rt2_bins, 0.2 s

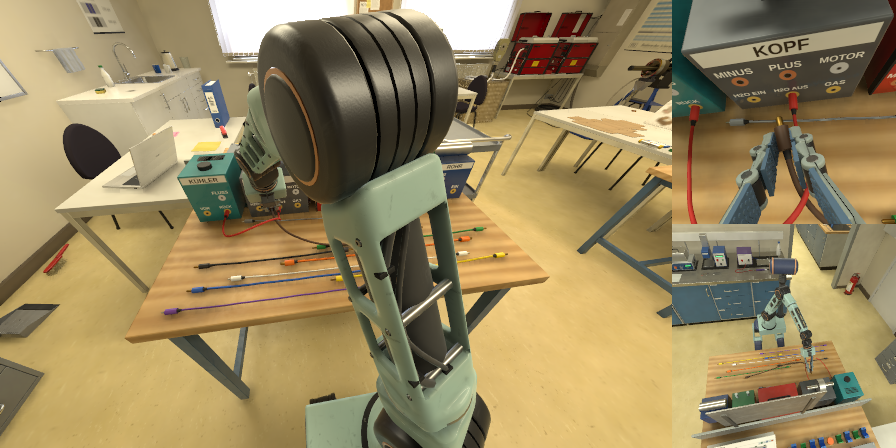R 601 240 122, 57 10 -82, 16 -99 -1, 17. Base. Head -9 41. Camera 3 122 547, 74 -11 -66, -15 -99 0

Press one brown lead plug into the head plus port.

0 139 128 125 128 128 105 255 128 128 128 128 128
